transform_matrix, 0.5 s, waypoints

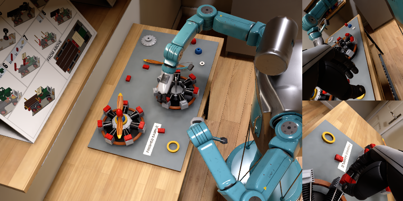R 550 -57 118, 1 -1 -100, 48 88 0, 15, tips 15 31 124, 21 60 125, 4 61 125. L 418 203 214, 0 0 -100, -7 100 0, 28, tips 15 -25 125, 22 -68 126, 4 -68 126. Base. Camera 491 908 1427, 8 -59 -81, -100 -3 -7
right matrix: -0.879 0.477 0.006 0.550 0.477 0.879 -0.007 -0.057 -0.008 -0.003 -1.000 0.118; gripper: 0.015; thumb: 0.015 0.031 0.124; index: 0.021 0.060 0.125; middle: 0.004 0.061 0.125
left matrix: -0.997 -0.074 -0.003 0.418 -0.074 0.997 0.002 0.203 0.003 0.002 -1.000 0.214; gripper: 0.028; thumb: 0.015 -0.025 0.125; index: 0.022 -0.068 0.126; middle: 0.004 -0.068 0.126
base: 0.000 0.000 0.000

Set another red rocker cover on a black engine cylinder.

right matrix: -0.879 0.477 0.000 0.550 0.477 0.879 0.000 -0.059 0.000 0.000 -1.000 0.106; gripper: 0.001; thumb: 0.017 0.048 0.118; index: 0.020 0.049 0.121; middle: 0.005 0.054 0.122
left gripper: 0.029; thumb: 0.015 -0.025 0.124; index: 0.022 -0.069 0.126
